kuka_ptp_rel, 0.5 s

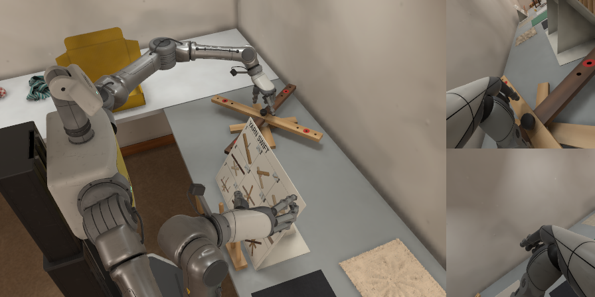R joints 12 63 55 129 -95 91 -93, 422 -369 456, 53 73 -43, 81 -59 0, 104, tips 9 -10 133, 25 112 135, 7 113 135, -11 113 131. L joints 70 62 -69 71 119 -60 -53, 736 345 108, 0 0 -100, -39 92 0, 70, tips 9 7 134, 18 -110 135, 6 -47 87, -11 -44 71. Torso joints 687. Base. Camera 193 -866 1125, 20 70 -69, 94 -33 -6

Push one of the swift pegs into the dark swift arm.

R: PTP_REL {A1 -0.02, A2 -0.01, A3 0.08, A4 0.03, A5 0.04, A6 0.03, A7 0.01}
L: PTP_REL {A1 0.30, A2 1.56, A3 -0.29, A4 4.00, A5 -0.87, A6 1.58, A7 1.88}
L: GRIP(63.6)
L: SET_thumb({thumb_x 0.5, thumb_y -8.0, thumb_z 0.4})
L: SET_index({index_x -0.9, index_y 7.2, index_z 0.9})
